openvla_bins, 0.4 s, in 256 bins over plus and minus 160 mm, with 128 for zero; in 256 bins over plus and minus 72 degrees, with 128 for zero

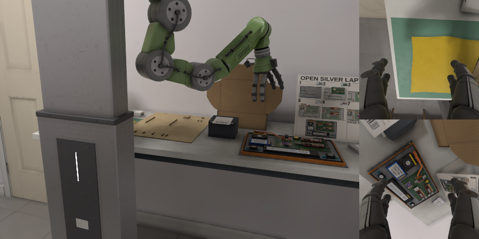R 360 -110 1189, 24 92 31, 70 -39 59, 126, tips 19 -74 147, 18 74 146, -18 74 147, -18 -74 147. L -478 -123 1517, -1 96 27, 96 8 -28, 126, tips 18 74 147, 18 -74 147, -18 -74 147, -18 74 147. Base. Camera 1220, 1 -96 -26

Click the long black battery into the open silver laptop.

done
